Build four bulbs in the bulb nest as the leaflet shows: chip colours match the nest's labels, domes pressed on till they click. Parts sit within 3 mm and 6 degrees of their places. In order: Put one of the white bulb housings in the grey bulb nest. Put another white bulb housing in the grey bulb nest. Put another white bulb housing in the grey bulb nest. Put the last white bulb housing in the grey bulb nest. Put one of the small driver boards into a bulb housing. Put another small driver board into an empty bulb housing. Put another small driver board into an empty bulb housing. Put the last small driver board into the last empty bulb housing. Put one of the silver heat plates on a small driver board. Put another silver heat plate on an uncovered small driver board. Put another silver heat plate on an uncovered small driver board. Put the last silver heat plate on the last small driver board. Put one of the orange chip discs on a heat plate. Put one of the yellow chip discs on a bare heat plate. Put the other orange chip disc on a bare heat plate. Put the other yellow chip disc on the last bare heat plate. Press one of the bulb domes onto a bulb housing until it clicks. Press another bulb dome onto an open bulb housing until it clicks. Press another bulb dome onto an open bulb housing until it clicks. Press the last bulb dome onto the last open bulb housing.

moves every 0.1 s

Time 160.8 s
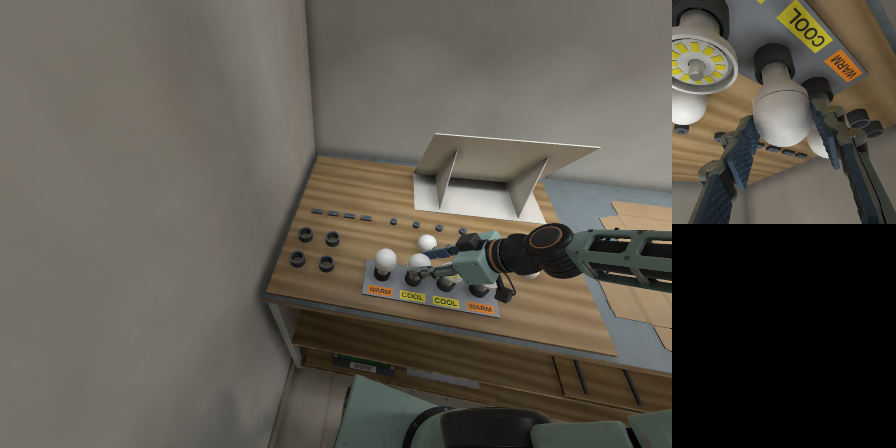C549 R556643342454578541434500425053e609528254

R499508501
hold
hold
hold
R500503499
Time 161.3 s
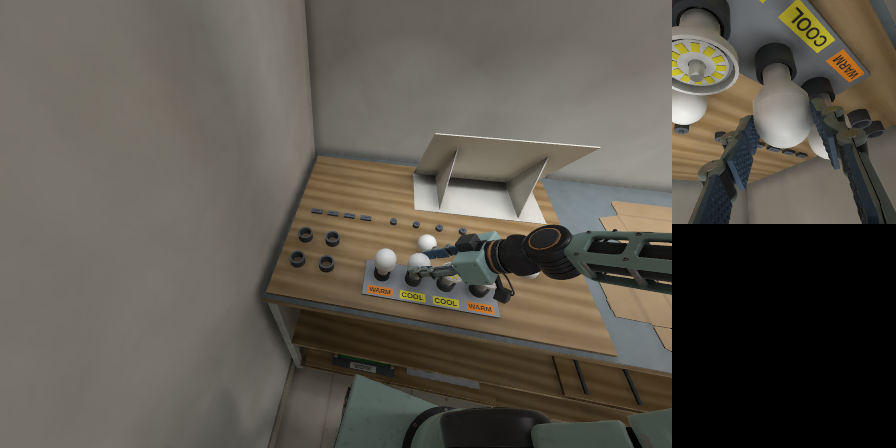C549 R556644343454578542434501425053e610529254

R501500498499500500512
R501500499499500500500
hold
hold
R500499500
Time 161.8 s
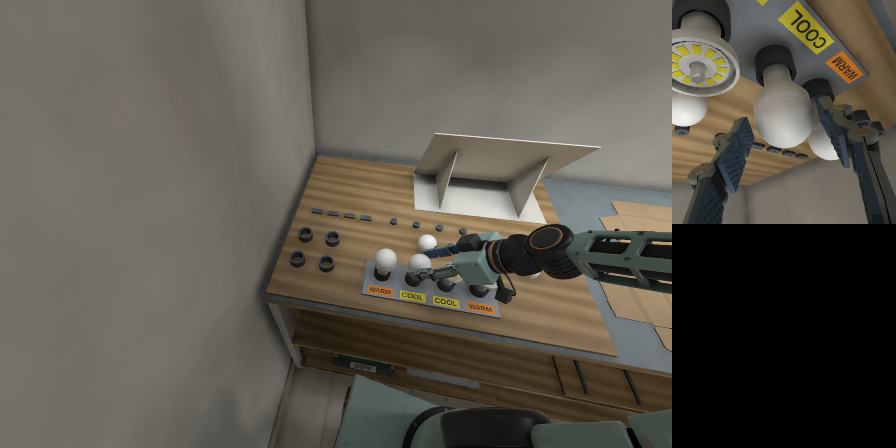C549 R556644342454579541434500425065e609528253

R500494499
R500488500
R499481501498500498500
R498475504496500496506
R491474515493500492500
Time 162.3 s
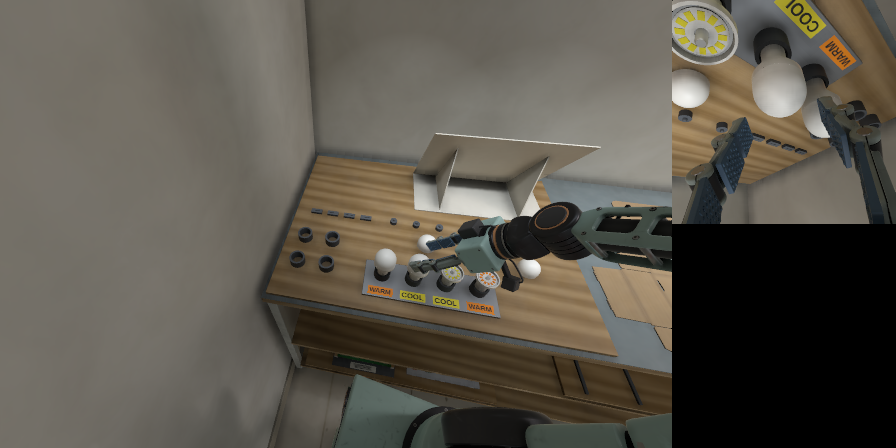C549 R556634343458582538434500425071e602520252

R486479527490500489500e451468538
R486492536489500489500e463483549
R493504539490500489500e479500553
R507515537491500488500e487510553
R519523533490500487500e486514552
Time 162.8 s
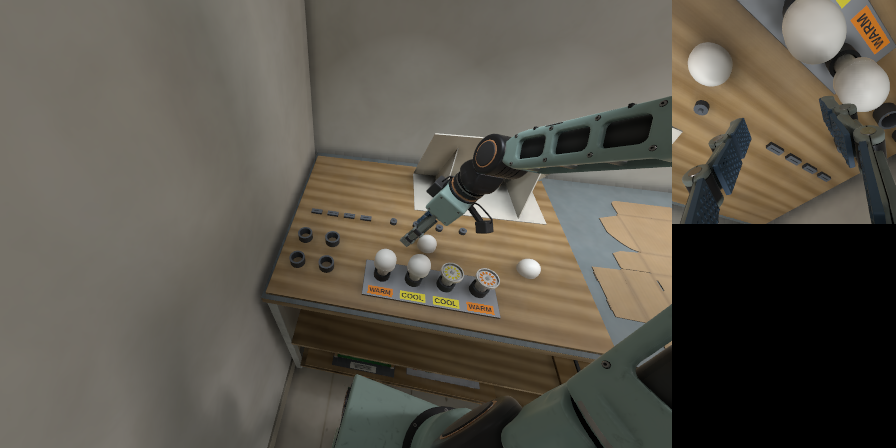C549 R553633361475594521434499425071e585514277

R528526527490500487500e487517548
R533527521490500487500
R531524514491500489500
R525521509493500491500
R518517506496500493500
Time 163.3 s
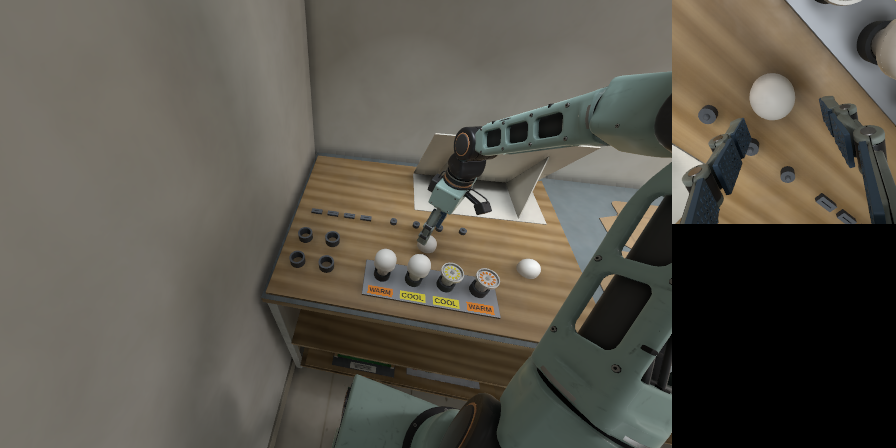C549 R569647372496600502434499425071e581525299

R511512504497500495500
R504507502
hold
hold
R501500500500500499500
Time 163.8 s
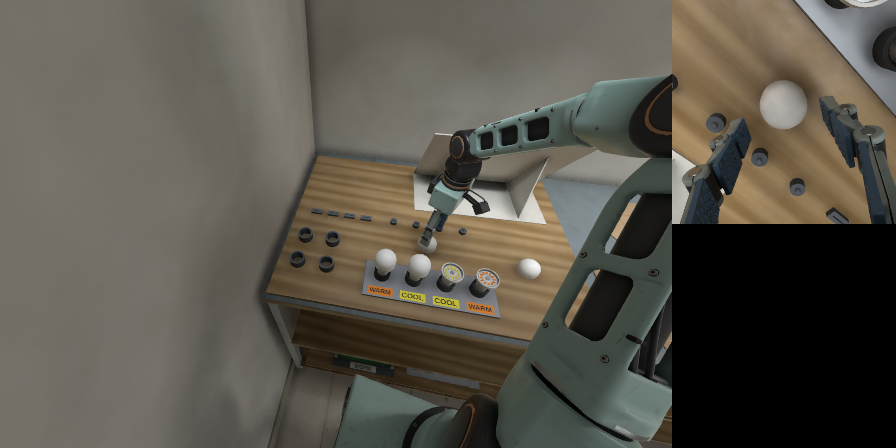C549 R571650373499600500434500425071e580528302

hold
hold
R500506500
R500515501
R500520501
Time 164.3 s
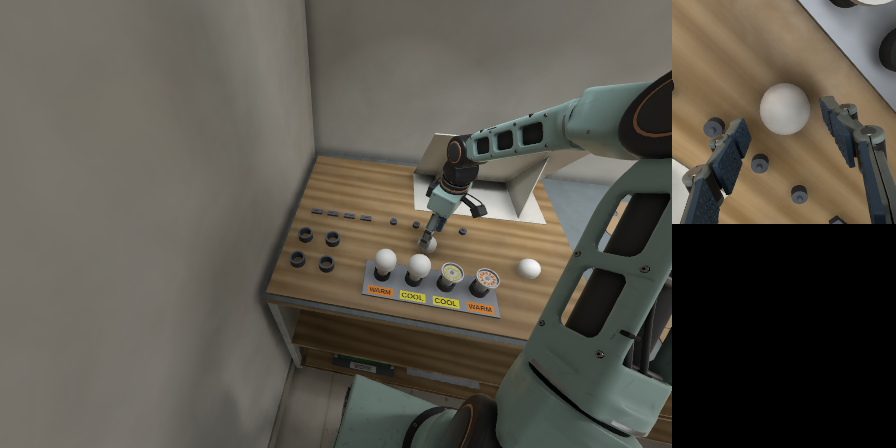C549 R571653373500600500434500425071e580529304

R500519501
R499516500
R500513500
R500509500
R500505500
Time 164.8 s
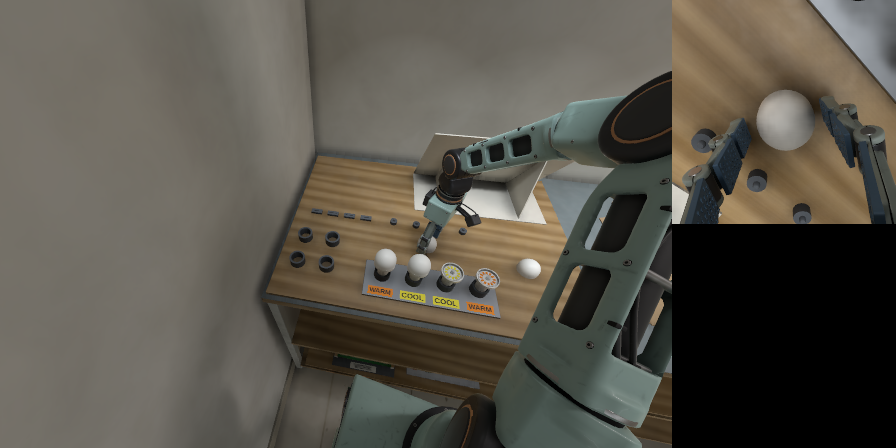C549 R571661373500600500434500425071e581533308

R500502500
hold
R500500500500500500472
R500500500
hold
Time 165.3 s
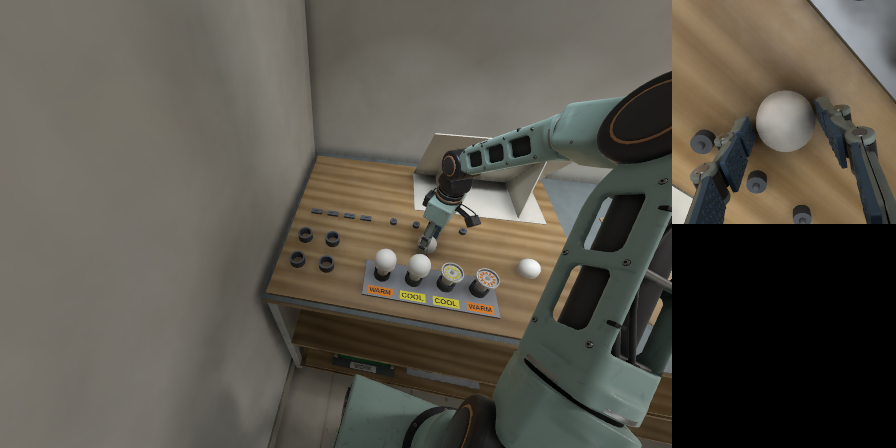C549 R571662373500600500434500425062e581534308

hold
hold
hold
hold
hold
R500495500
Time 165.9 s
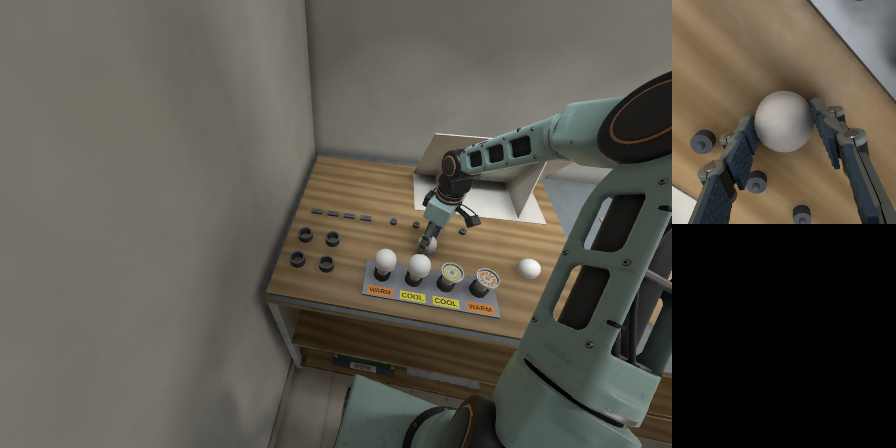C549 R571661373500600500434500425053e581534308

R500489500
R502481498
R504475495
R510468489
R514466481
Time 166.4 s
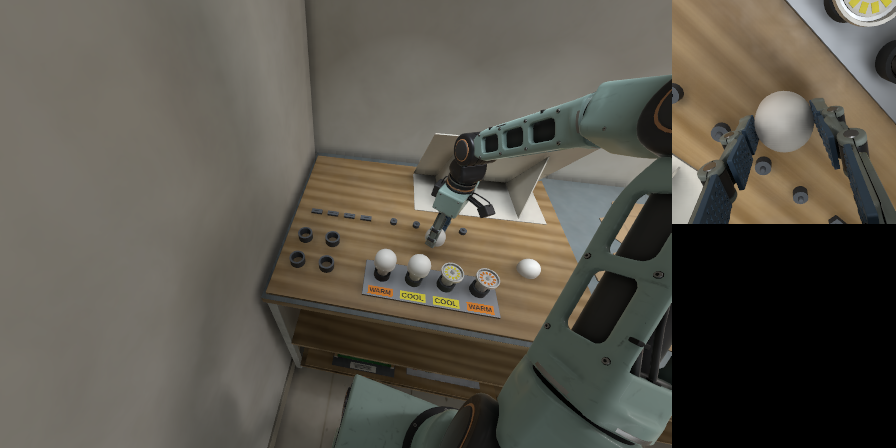C549 R574648369500600500434501425053e580526301

R513469472
R511474465
R504481461
R497488459
R493495464
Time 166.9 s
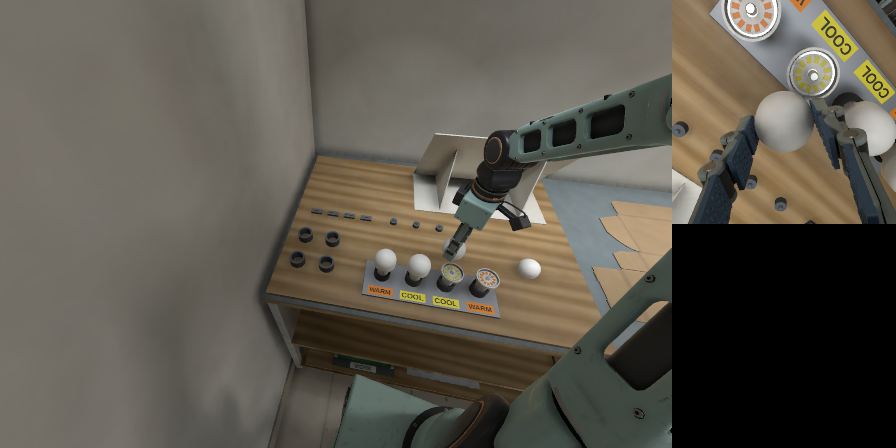C549 R576637349500600501434501425053e577512282

R491499472e493489482
R493503481
R496504488
R499502494
hold
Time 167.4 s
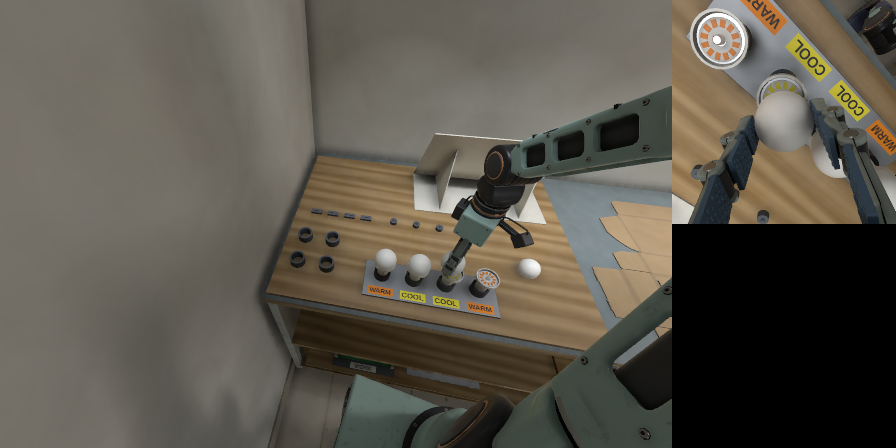C549 R574638342500600500434500425053e574509277

R500500500
hold
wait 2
R503503497
R505506495
R505508495
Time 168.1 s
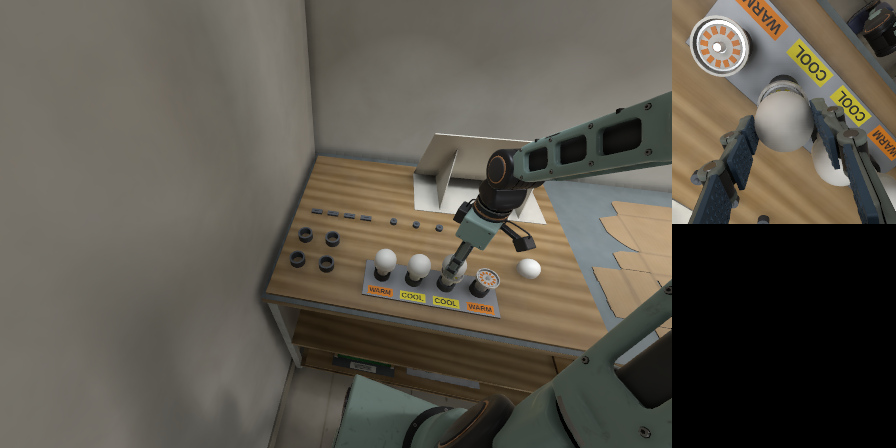C549 R575640340500600500434500425053e575509277

R503509497
R501507498
R500504500
R500502500
hold
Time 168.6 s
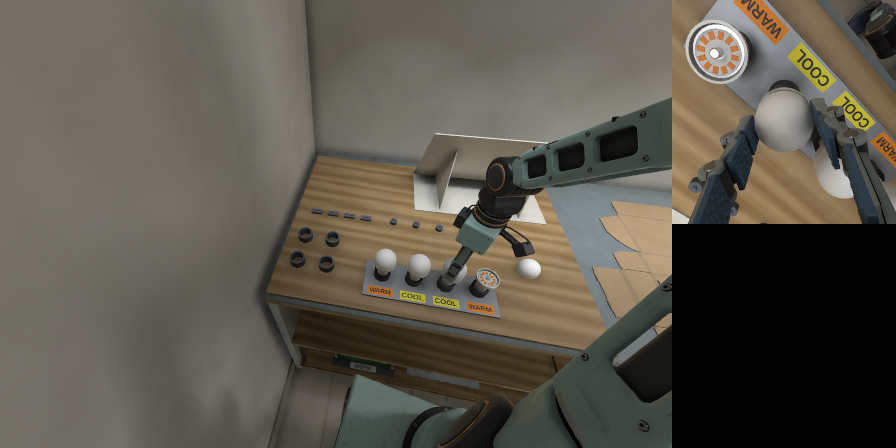C549 R576642340500600500434500425053e576510278

R500501500
R500501500
R500502500
R500503500
R500505500
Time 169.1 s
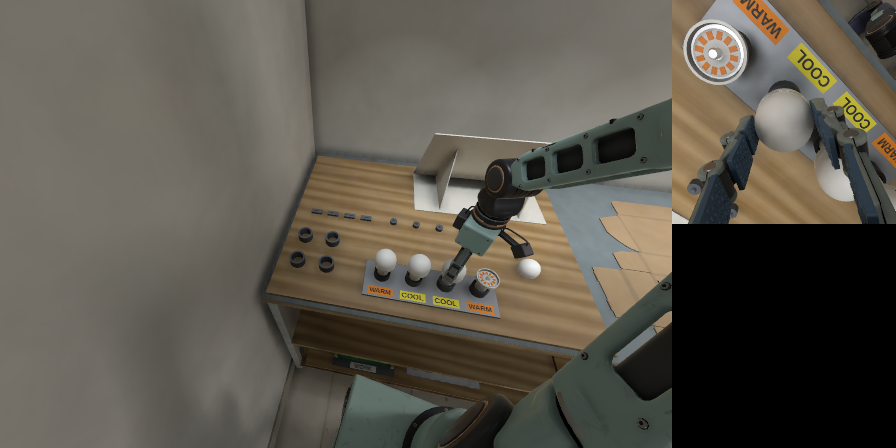C549 R576643340500600500434500425053e576511279

R500506500
R500509500
R500510500
R500510500
hold
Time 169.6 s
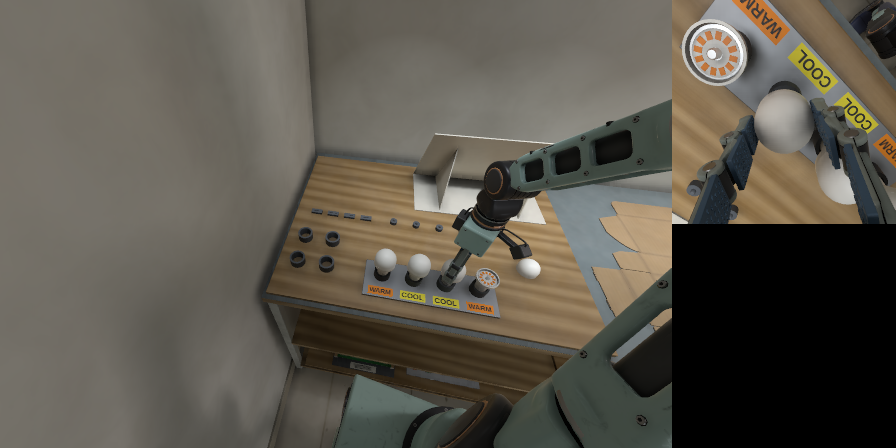C549 R576644340500600500434500425054e577511280

hold
hold
R500504500
R500501500500500500512
R500500500
hold
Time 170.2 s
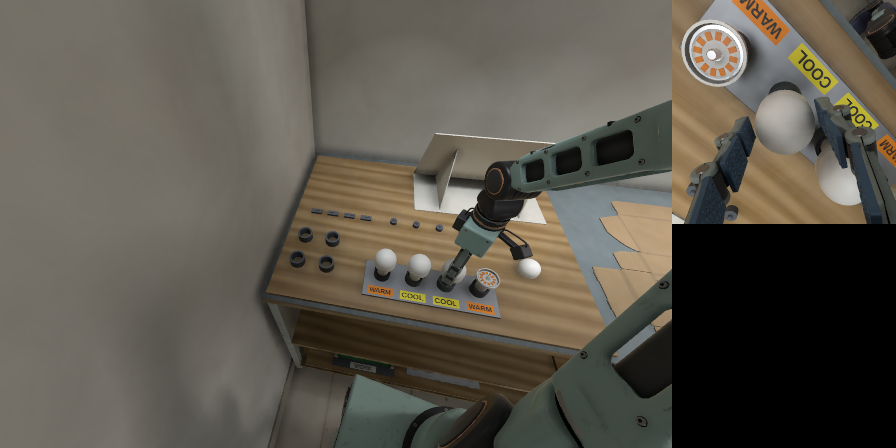C549 R576644340500600500434500425066e577511279

hold
R499499500
R500494500
R501488499
R506483496
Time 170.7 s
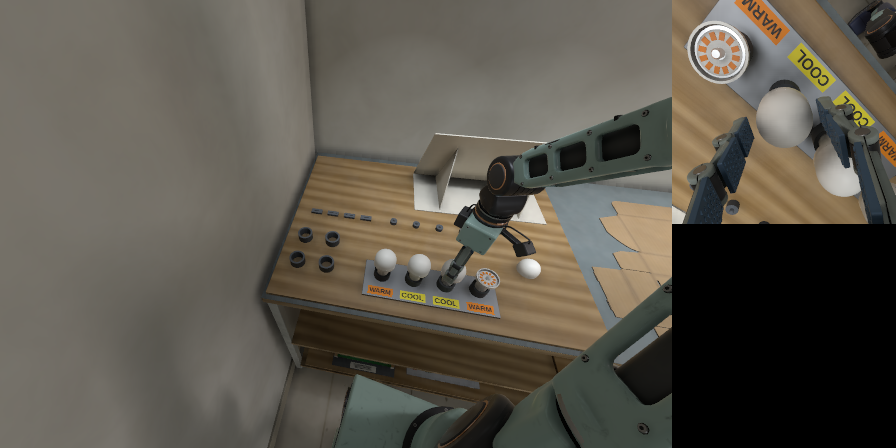C549 R576641339500600500434500425066e575510277

R514482492500500500506
R528487487
R542495484
R549501487
R551505493
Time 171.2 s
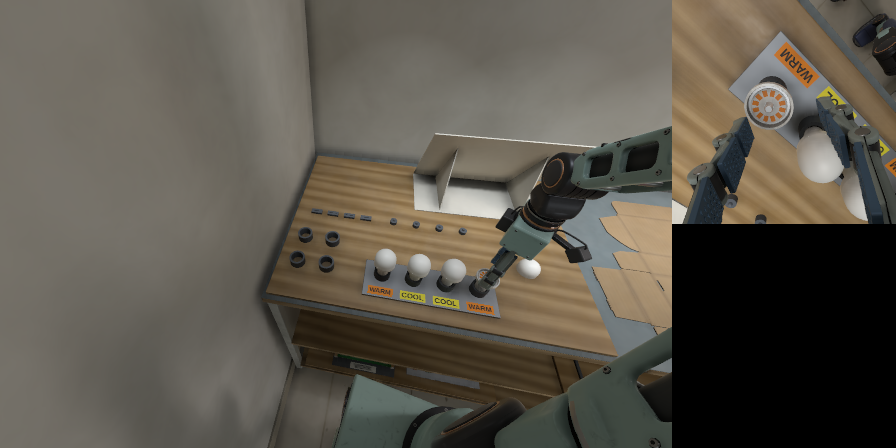C549 R596637333500600500434500425066e578508269

R551507502
R550508509500500500500
R549510516e533524509
R546512522
R542514527
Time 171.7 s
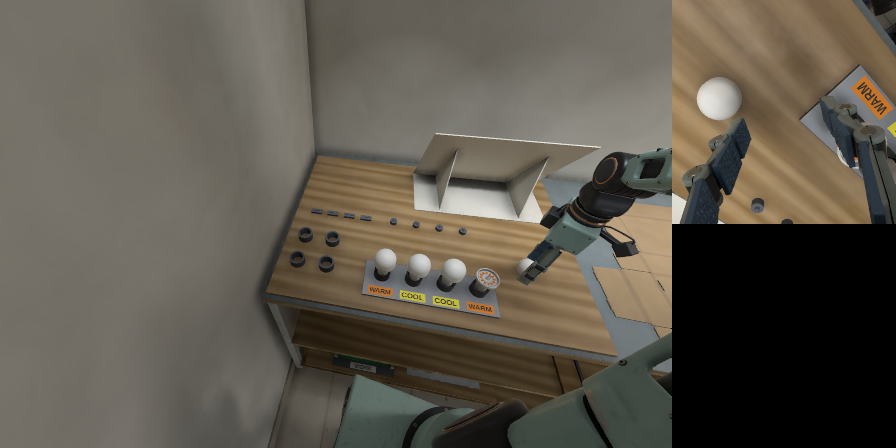C549 R622642340499600500434499425072e595520273

R538515529
R531515525
R524514520
R516511513
R510508507
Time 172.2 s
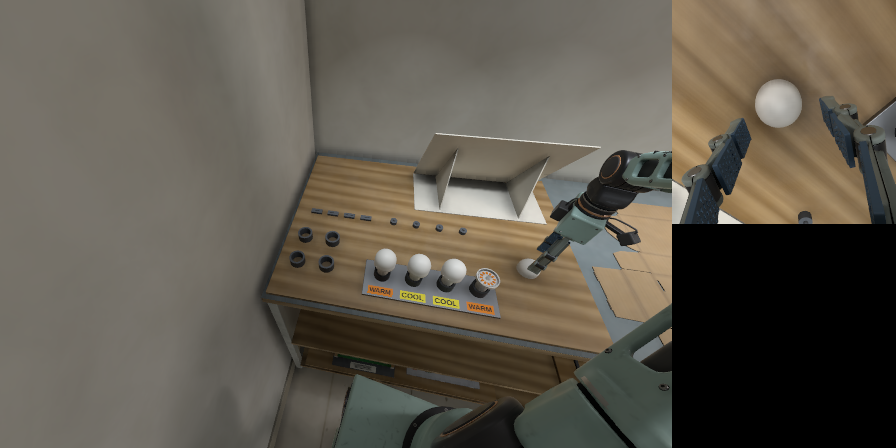C549 R636649350499600499434499425072e605534282

R505505504
hold
hold
hold
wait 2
R499500499
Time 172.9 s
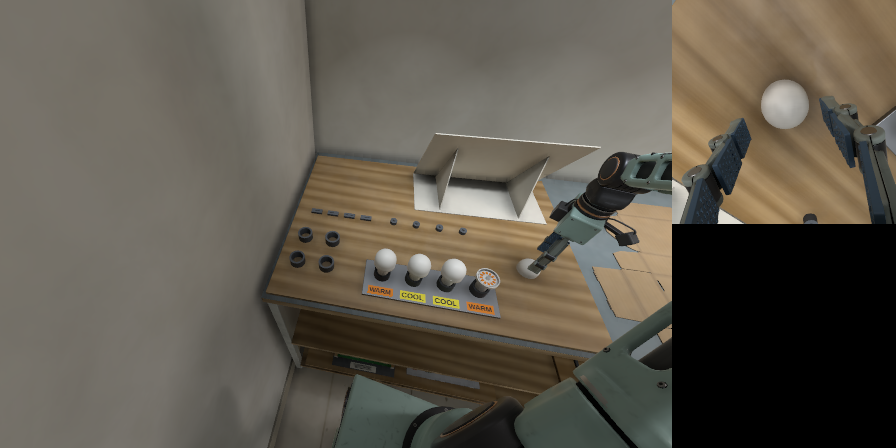C549 R637650351500600500434500425072e605535283

hold
hold
hold
R500508500
R499516500
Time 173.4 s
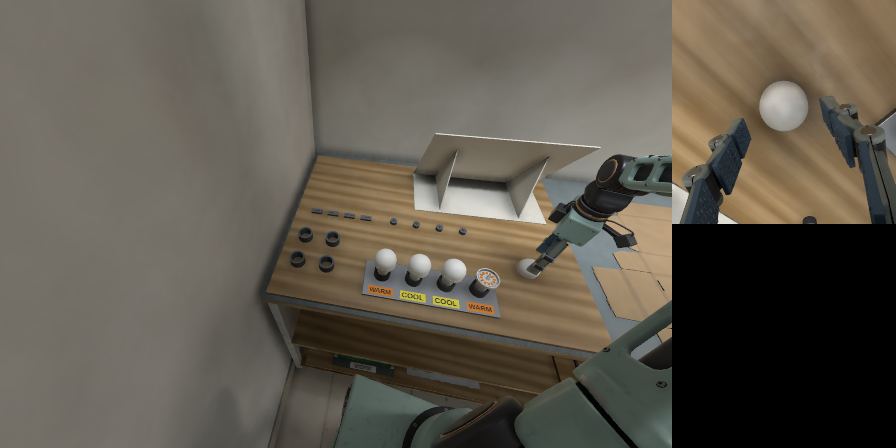C549 R637652351500600500434500425072e606535283

R499520500
R500518500
R500515500
R500512500
R500508500
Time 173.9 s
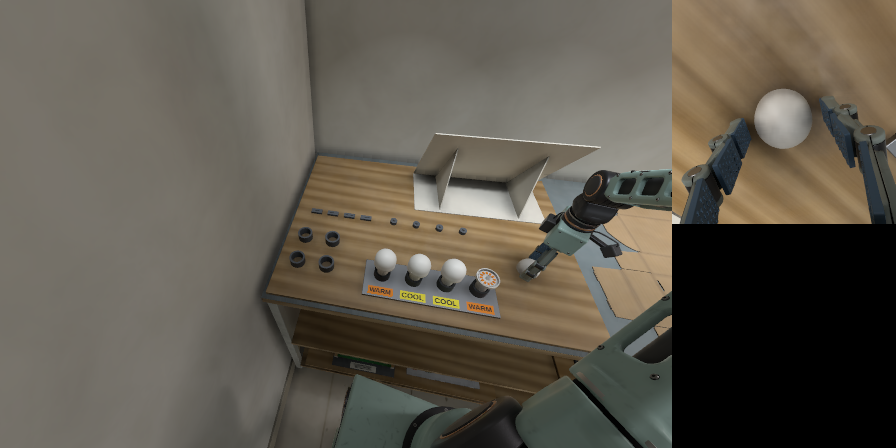C549 R637660351500600500434500425072e608539285

R500505500
hold
hold
R500500500500500500471
hold
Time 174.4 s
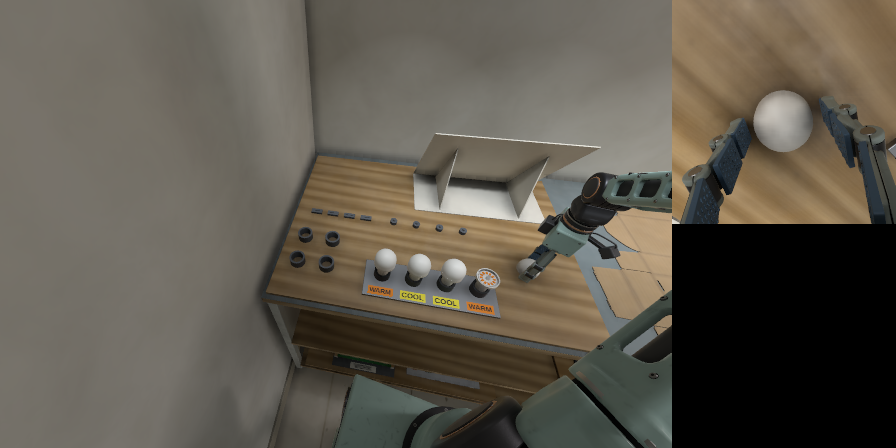C549 R637662351500600500434500425071e608540286

hold
hold
hold
hold
hold
hold
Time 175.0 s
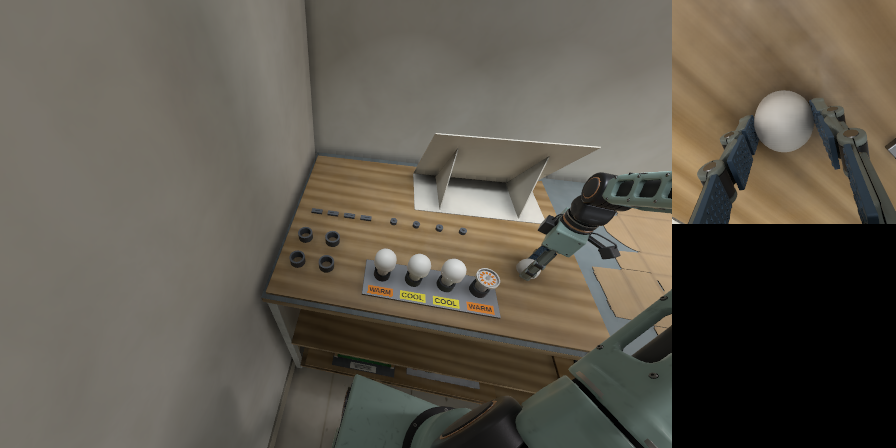C549 R637662351500600500434500425053e608540286

R500494500
R499486500
R494478498
R488472496
R477468492
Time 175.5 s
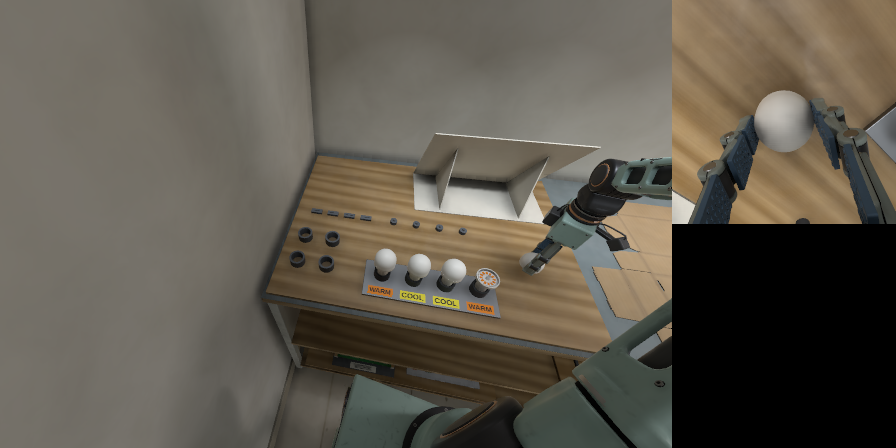C549 R634653350500600500434500425053e604534283

R465467488e479469483
R457471485e476468483
R453477484e473470485
R452483484
R452488484
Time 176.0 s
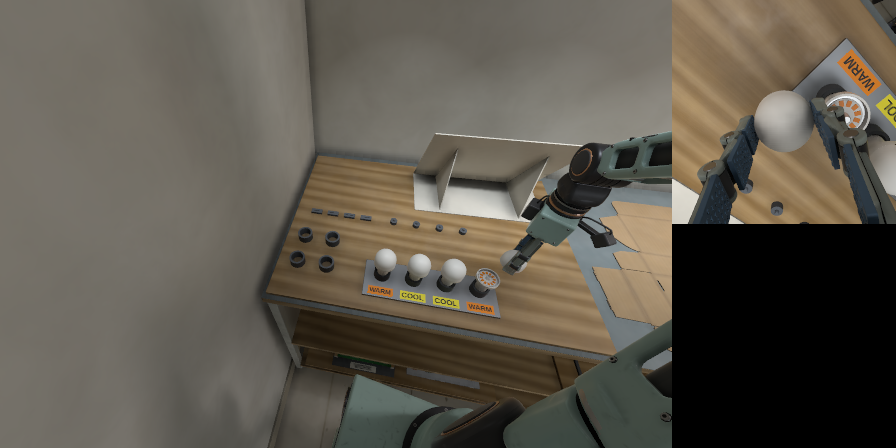C549 R609638341501600501434501425053e590516274

R458493486
R466499489
R476503493
R486504495
R493502497
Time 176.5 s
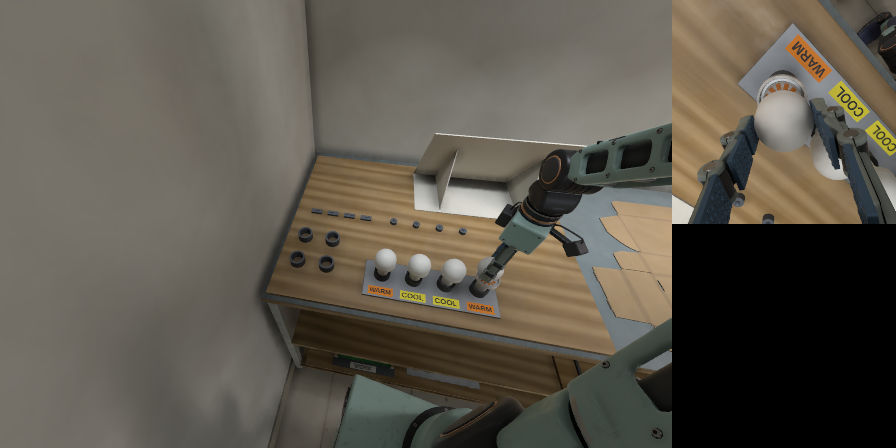C549 R594638337500600500434500425053e581510272

hold
hold
hold
R503503498
R506506496
R505509496
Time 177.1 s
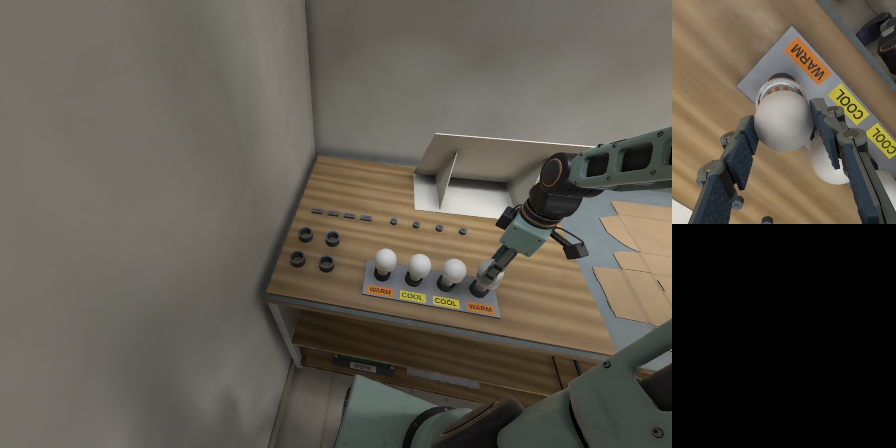C549 R595639336500600500434500425053e582511272

R503510497
R501508499
R500504500
R500502500
hold
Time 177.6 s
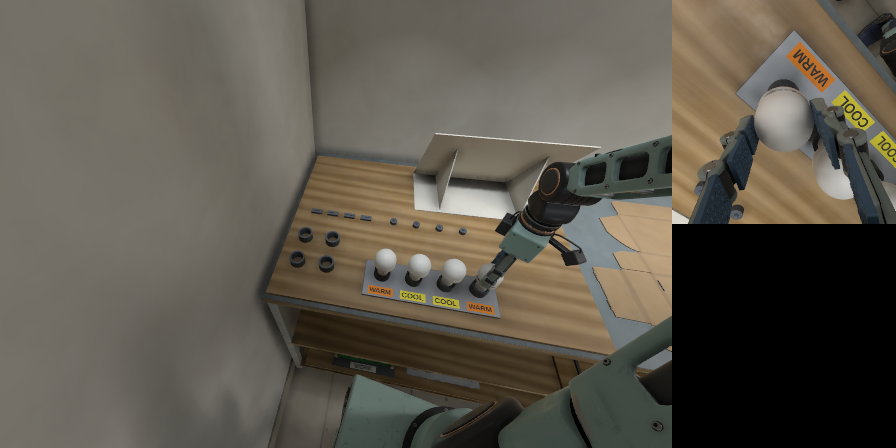C549 R596642335500600500434500425053e583512273

R500501500
R500501500
R500502500
R500503500
R500504500
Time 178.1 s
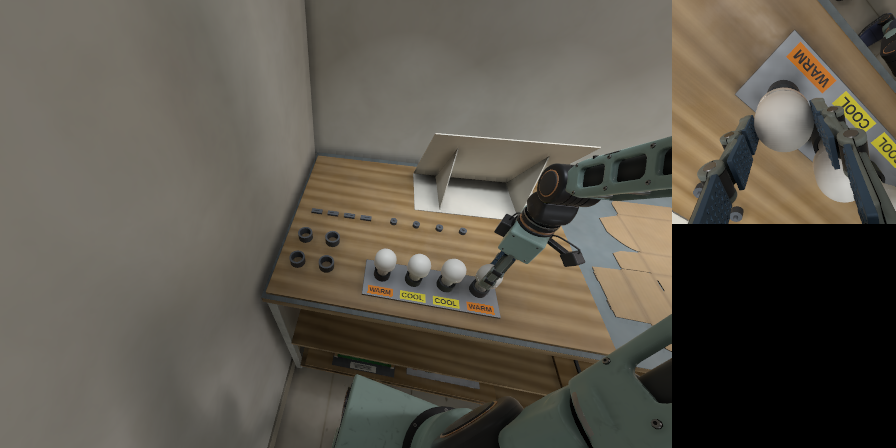C549 R596643335500600500434500425053e584512273

R500506500
R500509500
R500511500
hold
hold
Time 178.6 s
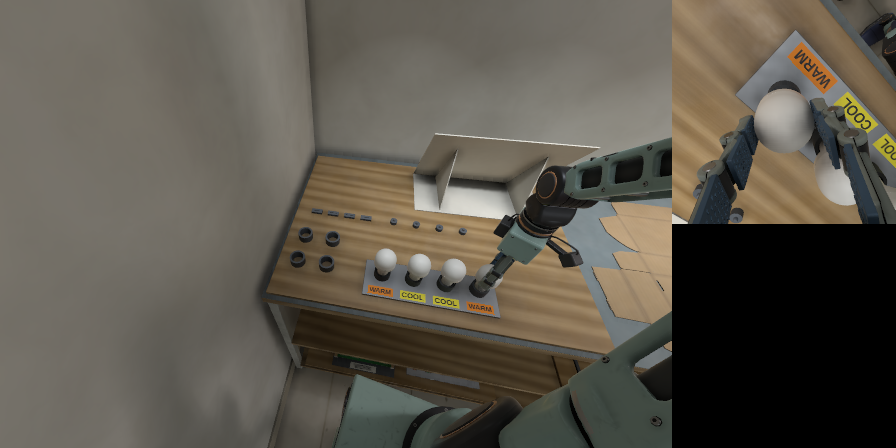C549 R597644336500600501434500425054e584513275

hold
R499504499
R499501499500500500512
R499500499
hold
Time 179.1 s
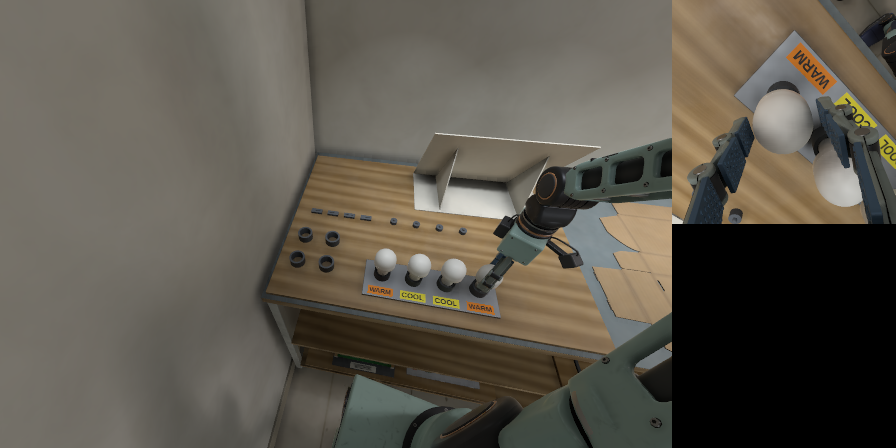C549 R596644335500600501434500425066e584512274

hold
R501499501
R500495501
R500489500
R500482499
R500475498
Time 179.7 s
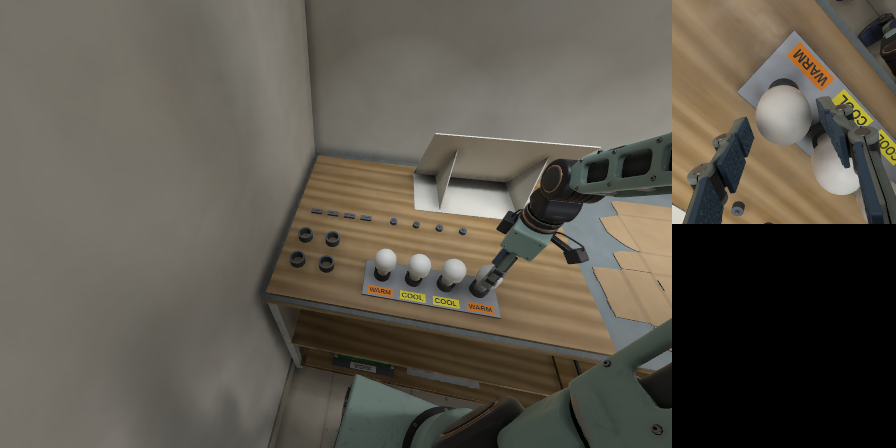C549 R596641335500600501434501425066e582510271

R499467496
R499463493
R498466492
R498473493
R499482494
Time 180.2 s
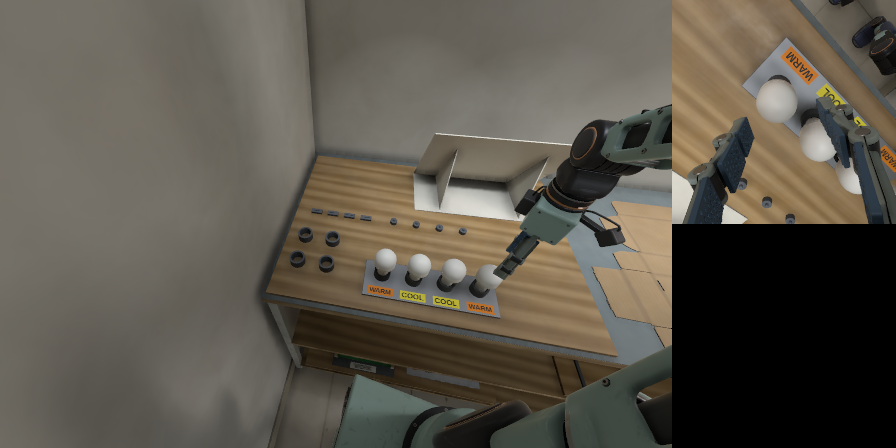C549 R595623332500600501434501425066e570503262

R500489495
R500495497
hold
hold
hold
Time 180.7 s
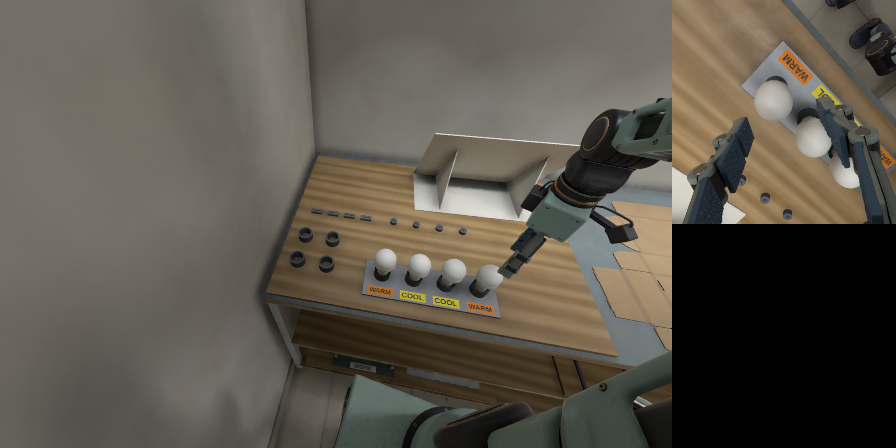C549 R595619330500600501434500425066e567502261

hold
hold
hold
hold
hold
